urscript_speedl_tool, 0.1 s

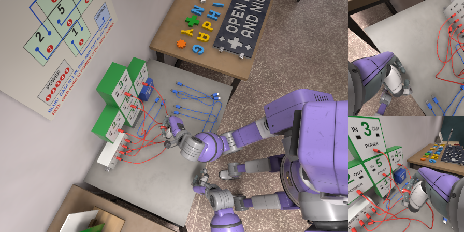R -56 859 270, -58 81 7, 10 -2 100, 0, tips 18 37 105, 18 60 108, 7 45 62, -10 43 56. L 112 1005 102, 7 58 81, 52 -72 46, 12, tips 17 -28 107, 17 -66 108, 6 -44 74, -10 -40 66. Base. Camera 1094, -1 93 36, 100 1 0

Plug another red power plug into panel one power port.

speedl(in_tool([-0.131, 0.108, 0.161, 0.02, -0.27, 0.62]), a=5) # right
rq_move(255) # right
set_thumb([0.003, -0.010, 0.001]) # right
set_index([0.000, 0.009, 0.005]) # right
set_middle([0.000, 0.000, 0.000]) # right
set_ring([0.000, 0.000, 0.000]) # right
speedl(in_tool([0.017, -0.003, 0.002, -0.02, -0.04, 0.03]), a=5) # left
rq_move(223) # left
set_thumb([0.000, 0.000, 0.000]) # left
set_index([0.000, 0.000, 0.000]) # left
set_middle([0.000, 0.000, 0.000]) # left
set_ring([0.000, 0.000, 0.000]) # left
set_base([0.000, 0.000, 0.00])
